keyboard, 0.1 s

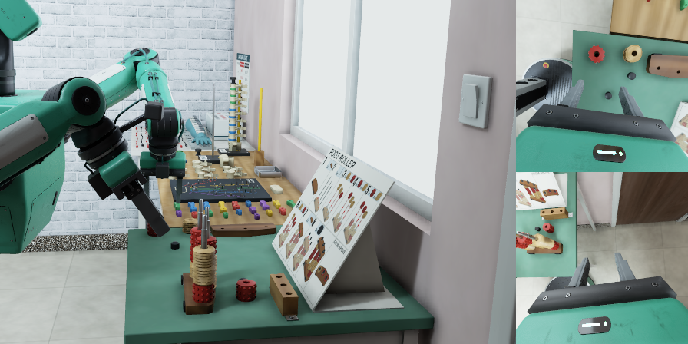R -143 270 914, 53 83 17, 30 0 -95, 49. L -233 403 1582, -4 97 24, 99 1 11, 68. Camera 523, 1 20 98, 100 -3 0

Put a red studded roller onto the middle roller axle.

L> a5 f14 w13 i5 q7 j2
